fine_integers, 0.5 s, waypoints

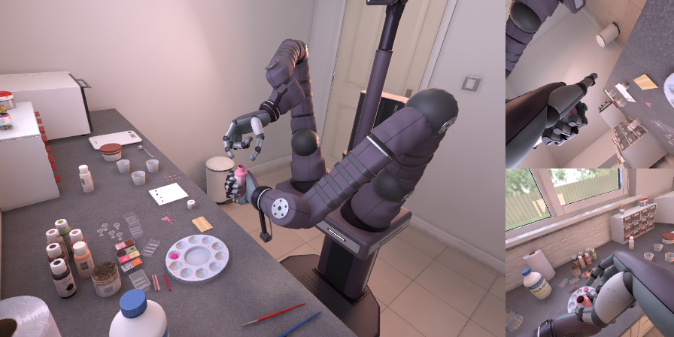R 504 -32 270, 54 54 -64, 71 -70 0, 23, tips 15 14 139, 16 69 140, 7 35 80, -9 32 70, -22 32 62. L 571 -71 163, 65 -76 -8, 76 64 13, 0, tips 73 -108 89, 22 -29 64, 6 -25 55, -11 -23 52, -26 -27 67. Camera 910 515 594, -56 -68 -47, -79 61 5
50404,-3186,27033,-23883,-9950,-11136,2250,1535,1440,13910,1551,6899,14018,685,3481,8000,-881,3194,7025,-2229,3159,6229,57115,-7117,16253,8008,14768,-5531,0,7271,-10820,8925,2157,-2863,6369,561,-2533,5539,-1063,-2305,5246,-2628,-2657,6662

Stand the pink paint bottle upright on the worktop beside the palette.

50705,-2581,26036,-23895,-9982,-11134,2007,1531,1837,13910,1552,6558,13971,702,3482,8017,-880,3194,6970,-2231,3159,6220,57107,-7130,16264,8012,14775,-5534,0,7128,-10903,8924,2223,-3292,5954,543,-3103,5466,-1085,-2618,4828,-2571,-2841,6346
